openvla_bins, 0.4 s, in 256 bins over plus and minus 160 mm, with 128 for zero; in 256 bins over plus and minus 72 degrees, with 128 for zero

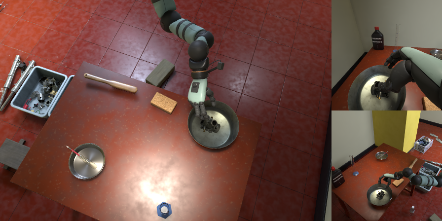R 174 -1 999, 48 64 60, -49 76 -42, 52, tips 15 13 124, 23 80 125, 5 80 126, -11 40 66, -27 37 60. Base. Camera 1087, 1 -39 -92

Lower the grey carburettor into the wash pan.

101 97 107 128 128 128 139 128 128 128 128 128 128 128 128 128 128 128 128 128 128 128 128 128 128
